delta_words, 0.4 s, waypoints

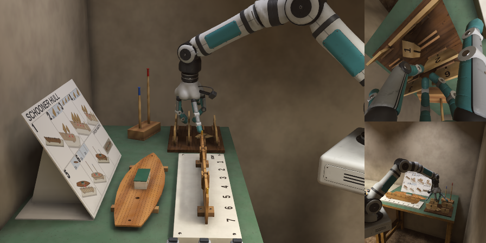R 28 423 1465, 0 99 17, -100 0 1, 19, tips 0 -18 146, 109 -36 132, 10 14 146, -10 14 146, -113 -36 129. Base. Camera 517, 0 28 96, 100 -1 0

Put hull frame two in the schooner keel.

R left 1 down 22 tipaway 0 open 1t500500500i503499496m500500500r500500500l500500500
